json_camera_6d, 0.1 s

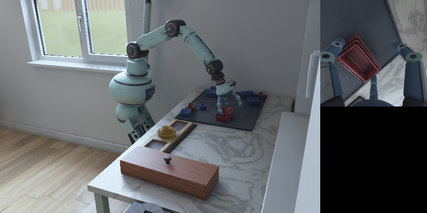R 407 6 1661, 39 91 12, -2 14 -99, 122, tips 0 -77 147, 48 28 150, -65 38 147. Base. Camera 700, -4 -93 -36
{"arm": {"position": [0.407, 0.006, 1.661], "rotation": [0.918, -0.388, -0.075, -0.021, 0.140, -0.990], "gripper": 0.122, "thumb": [0.000, -0.077, 0.147], "index": [0.048, 0.028, 0.150], "middle": [-0.065, 0.038, 0.147]}, "base": [0.000, 0.000, 0.000]}

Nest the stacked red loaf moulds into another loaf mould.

{"arm": {"position": [0.406, 0.005, 1.661], "rotation": [0.919, -0.386, -0.074, -0.021, 0.141, -0.990], "gripper": 0.131, "thumb": [0.000, -0.082, 0.147], "index": [0.053, 0.031, 0.151], "middle": [-0.069, 0.040, 0.148]}, "base": [0.000, 0.000, 0.000]}
